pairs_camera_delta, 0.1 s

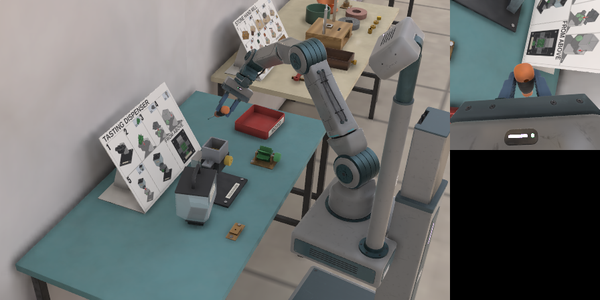R -6 -147 2244, -54 82 20, -84 -49 -24, 33. Base. Camera 2092, 0 -82 -57

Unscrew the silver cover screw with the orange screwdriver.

position x=+6 y=-6 z=-21 rotation rx=-14.8 ry=+7.2 rz=+5.6 grip=-3 | base forward=+0 left=+0 turn_left=+0.0
